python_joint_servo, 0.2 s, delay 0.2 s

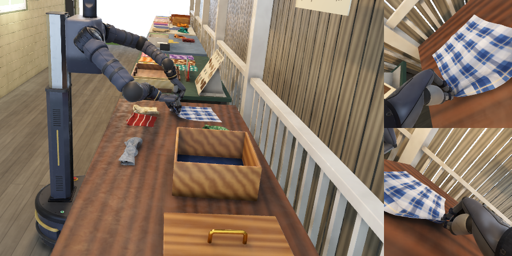R joints 49 33 -92 112 -17 -81 95, 523 -79 42, 47 -1 -88, 88 -2 47, 0, tips 15 42 125, 25 50 126, 3 44 123, -10 43 56, -22 42 51. L joints 71 43 -94 102 49 -65 68, 533 162 40, -21 0 -98, -98 2 21, 0, tips 13 -41 126, 23 -48 125, 5 -47 126, -10 -43 56, -22 -42 51. Torso joints 694. Base. Camera 325 -2143 686, 13 93 -33, 99 -11 8
right.servo_j([0.858, 0.582, -1.608, 1.956, -0.296, -1.411, 1.664])
right.gripper.move(0.000)
right.move_thumb(0.015, 0.042, 0.125)
right.move_index(0.025, 0.050, 0.126)
right.move_middle(0.003, 0.044, 0.123)
right.move_ring(-0.010, 0.043, 0.056)
right.move_little(-0.022, 0.042, 0.051)
left.servo_j([1.238, 0.745, -1.640, 1.775, 0.850, -1.143, 1.192])
left.gripper.move(0.000)
left.move_thumb(0.013, -0.041, 0.126)
left.move_index(0.023, -0.048, 0.125)
left.move_middle(0.005, -0.047, 0.126)
left.move_ring(-0.010, -0.043, 0.056)
left.move_little(-0.022, -0.042, 0.051)
torso.move(0.694)
base.move(0.000, 0.000, 0.000)

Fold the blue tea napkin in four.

right.servo_j([0.817, 0.577, -1.631, 1.940, -0.379, -1.414, 1.702])
right.move_thumb(0.016, 0.061, 0.117)
right.move_index(0.021, 0.039, 0.121)
right.move_middle(0.005, 0.039, 0.120)
right.move_little(-0.021, 0.042, 0.051)
left.servo_j([1.227, 0.712, -1.640, 1.705, 0.883, -1.129, 1.152])
left.move_thumb(0.017, -0.065, 0.117)
left.move_index(0.021, -0.040, 0.121)
left.move_middle(0.005, -0.038, 0.120)
left.move_ring(-0.010, -0.042, 0.056)
